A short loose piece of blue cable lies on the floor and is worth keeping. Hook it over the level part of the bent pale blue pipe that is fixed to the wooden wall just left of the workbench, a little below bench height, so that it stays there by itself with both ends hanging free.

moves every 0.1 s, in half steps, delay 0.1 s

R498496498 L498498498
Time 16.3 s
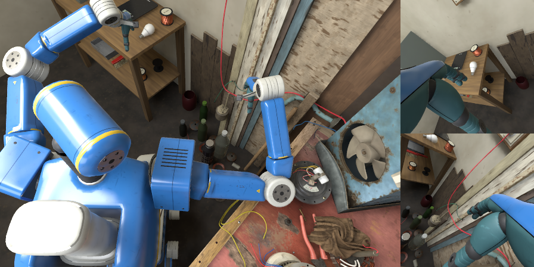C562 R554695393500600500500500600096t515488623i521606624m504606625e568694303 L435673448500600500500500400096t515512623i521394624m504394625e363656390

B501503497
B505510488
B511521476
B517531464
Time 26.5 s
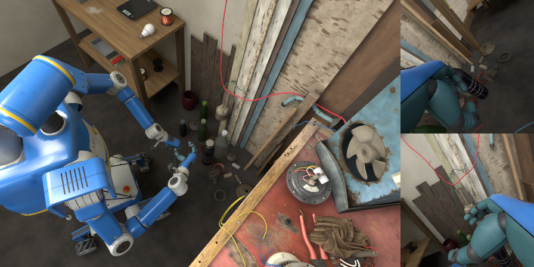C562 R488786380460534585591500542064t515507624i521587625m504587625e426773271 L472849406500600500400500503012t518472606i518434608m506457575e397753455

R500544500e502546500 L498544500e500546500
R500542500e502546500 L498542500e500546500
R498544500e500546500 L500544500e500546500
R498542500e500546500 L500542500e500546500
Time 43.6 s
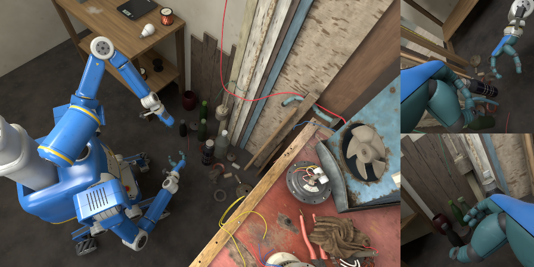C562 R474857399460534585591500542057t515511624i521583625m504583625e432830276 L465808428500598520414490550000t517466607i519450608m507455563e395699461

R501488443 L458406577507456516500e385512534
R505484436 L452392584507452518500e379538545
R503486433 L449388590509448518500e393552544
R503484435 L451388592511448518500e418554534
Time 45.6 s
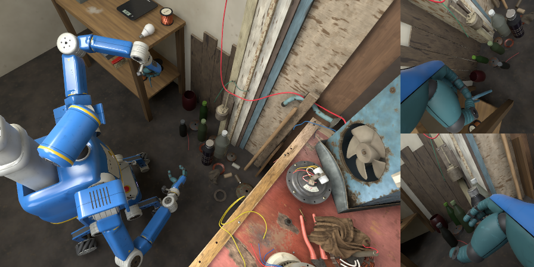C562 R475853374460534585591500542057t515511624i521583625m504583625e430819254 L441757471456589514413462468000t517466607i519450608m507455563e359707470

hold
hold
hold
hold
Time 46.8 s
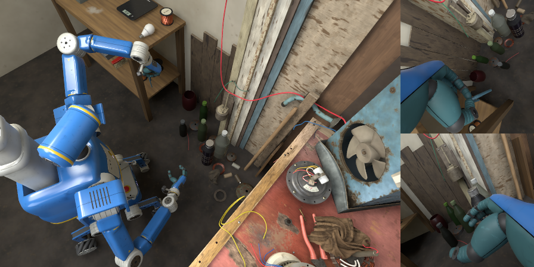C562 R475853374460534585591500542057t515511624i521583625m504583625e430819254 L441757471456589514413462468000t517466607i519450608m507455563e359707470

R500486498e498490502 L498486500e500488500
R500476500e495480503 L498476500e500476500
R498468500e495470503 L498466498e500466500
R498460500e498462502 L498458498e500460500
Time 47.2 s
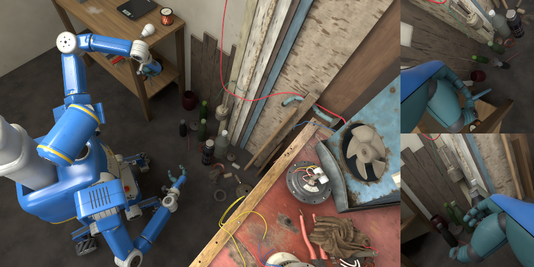C562 R475851374460534585591500542057t515511624i521583625m504583625e429817254 L441755471456589514413462468000t517466607i519450608m507455563e359705470

R498450500e502454498 L500450498e502456500
R500442500e507448495 L500444500e502452500
R500440500e509446494 L498440500e502452498
R500444500e505450497 L498444500e500452498
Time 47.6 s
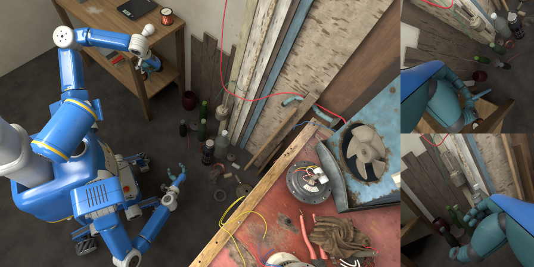C562 R475842374460534585591500542057t515511624i521583625m504583625e430809254 L441746471456589514413462468000t517466607i519450608m507455563e359697470

R498452500e500454500 L498450498e500454500
R498452500e498456502 L500452498e500454500
R500452500e500454500 L498452500e500454500
R500450500e502454500 L498450500e500452500
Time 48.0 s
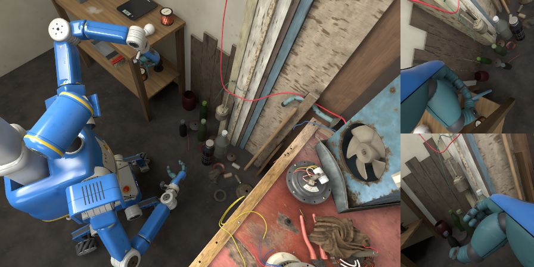C562 R475832374460535585591500542057t515511624i521583625m504583625e430799253 L441736471456589514413462468000t517466607i519450608m507455563e359688470

R500452500e500454500 L498452500e500452500
R498452500e500454500 L500450498e502454500
R498452498e500454500 L500452498e502454500
R500454498e500456502 L498452498e500454500
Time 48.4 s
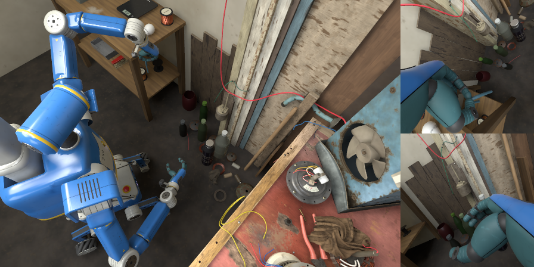C562 R475823374460534585591500542057t515511624i521583625m504583625e430790254 L441727471456589514413462468000t517466607i519450608m507455563e359679470

R500454500e498456502 L498454500e500454500
R500452500e500456502 L498452500e500454500
R498452500e500454500 L498452500e500454500
R498450500e502454498 L498450498e500454500
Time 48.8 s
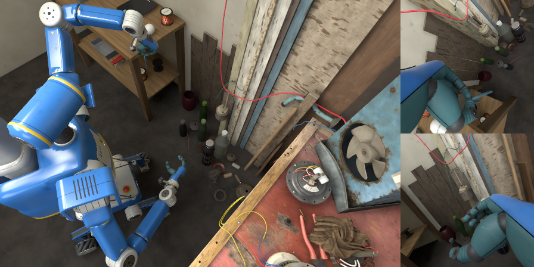C562 R475813374460534585591500542057t515511624i521583625m504583625e430779254 L441717471456589514413462468000t517466607i519450608m507455563e359668470

R498452500e500454500 L498450498e500454500
R500450500e502454500 L498450498e500454500
R500452498e500456502 L498452500e500454500
R500452498e500456500 L498452500e500454500
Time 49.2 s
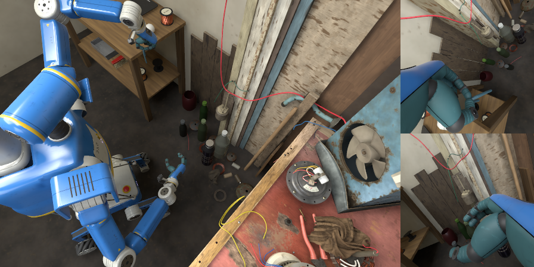C562 R475805374460534585591500542057t515511624i521583625m504583625e430772253 L441709471456589514413462468000t517466607i519450608m507455563e359661470

R498456500e498458502 L498456500e502456500
R498454500e500456502 L500454498e502456500
R498452500e500454500 L498452498e502454500
R500450498e502452500 L498450498e500452500
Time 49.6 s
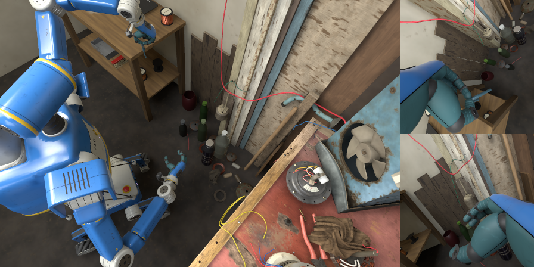C562 R475796374460534585591500542057t515511624i521583625m504583625e430764254 L441700471456589514413462468000t517466607i519450608m507455563e359652470

R500452500e500454502 L498452498e500454500
R500452500e500454502 L498450500e500454500
R500450500e500454502 L498450500e500452500
R498452498e498454502 L498452500e500452500
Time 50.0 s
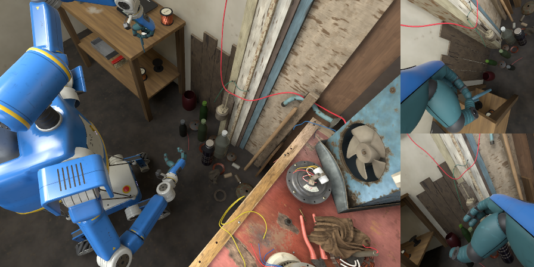C562 R475787374460534585591500542057t515511624i521583625m504583625e430755254 L441691471456589514413462468000t517466607i519450608m507455563e359643470

R498458498e495458505 L498458498e502454500
R498466500e493464507 L498466498e502458500
R500476500e495476505 L498476498e500470500
R500486500e498488502 L500486500
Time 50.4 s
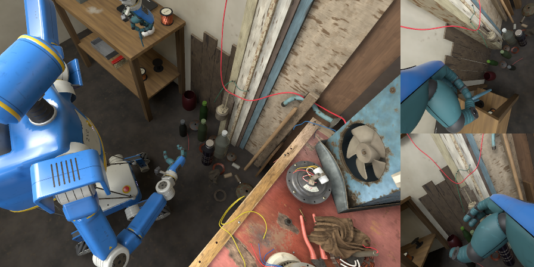C562 R475779374460534585591500542057t515511624i521583625m504583625e429746254 L441683471456589514413462468000t517466607i519450608m507455563e359634470

Re500496500
hold
hold
hold
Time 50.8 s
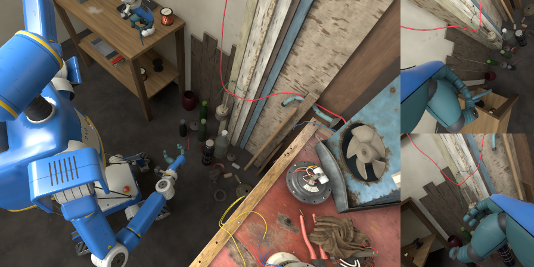C562 R475778374460534585591500542057t515511624i521583625m504583625e429745255 L441682472456589514413462468000t517466607i519450608m507455563e359632470

hold
R498496498
L498496498
B501501497
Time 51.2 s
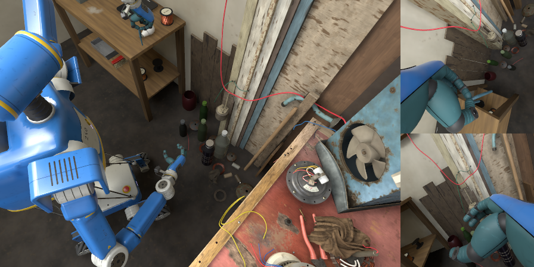C562 R475778374460534585591500542057t515511624i521583625m504583625e429745255 L441682472456589514413462468000t517466607i519450608m507455563e359632470

B503503490
B506505482
B508506474
B510508466
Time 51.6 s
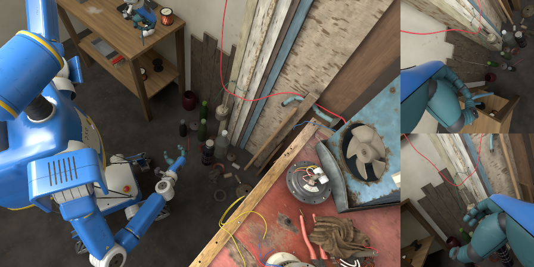C562 R477778372463534586592500540057t515511624i521583625m504583625e427745255 L445682471457589516412463470000t517466607i519450608m507455563e363632472

B512510458
B515512452
B517513446
B519515440
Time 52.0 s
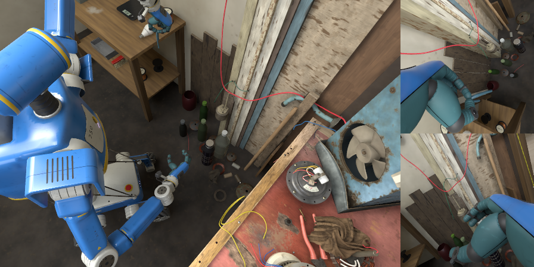C562 R483778364475534591596500527057t515511624i521583625m504583625e416745255 L466682466459589521409463483000t517466607i519450608m507455563e388632480

B520516435
B522517429
B524517424
B525518421
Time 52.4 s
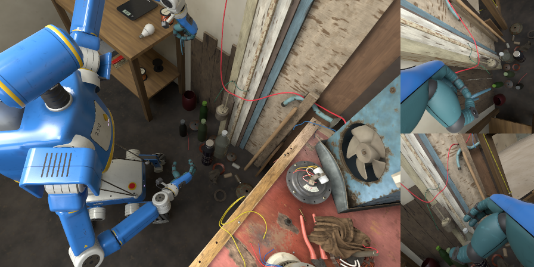C562 R490778354491535593600500510057t515511624i521583625m504583625e406745257 L490682458464589528407462499000t517466607i519450608m507455563e412632484

B525519419
B525519418
B526519417
B527520417
